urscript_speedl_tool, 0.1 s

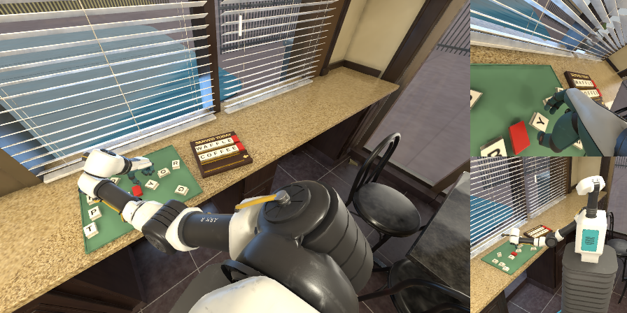R -376 603 460, -1 100 -4, 32 4 95, 42, tips 15 18 124, 24 75 125, 6 75 125, -10 40 66, -21 39 60. Base. Head -56 46. Camera 677, 0 72 70, 100 -1 0

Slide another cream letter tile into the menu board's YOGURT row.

speedl(in_tool([-0.006, 0.002, -0.003, 0.00, 0.00, 0.00]), a=5)
rq_move(143)
set_thumb([0.000, 0.000, 0.000])
set_index([0.000, 0.000, 0.000])
set_middle([0.000, 0.000, 0.000])
set_ring([0.000, 0.000, 0.000])
set_little([0.000, 0.000, 0.000])
set_base([0.004, 0.002, -0.01])
set_head([0.00, 0.00])
